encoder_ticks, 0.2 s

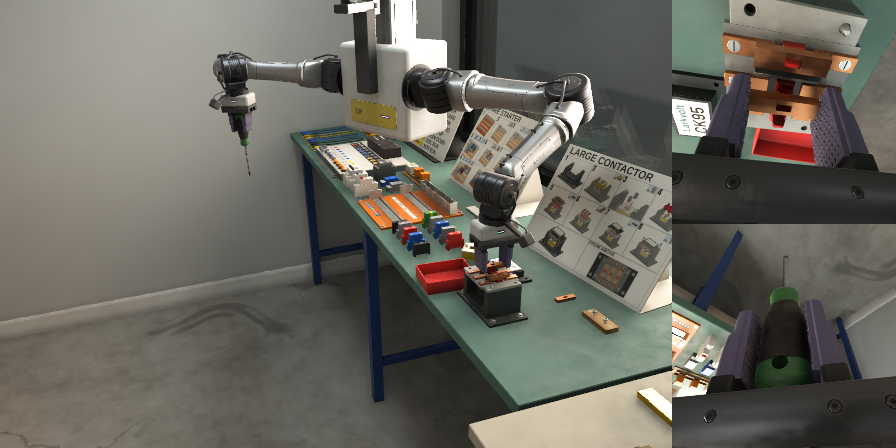R joints 98 56 -86 124 99 -97 -141, 419 -241 314, 0 0 -100, 49 -87 0, 31. L joints 68 100 -92 101 89 -66 68, 305 633 117, 0 0 -100, 92 -40 0, 47. Torso joints 394. Base. Camera 1296 1376 763, -55 -73 -40, -78 62 -7
3158,2690,1075,3460,3179,949,448,31,2821,3188,999,3201,3060,1301,2822,47,394,0,0,2048

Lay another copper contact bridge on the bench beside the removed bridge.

3159,2690,1076,3460,3180,949,448,0,2841,3217,1000,3183,3080,1281,2770,37,393,0,0,2048
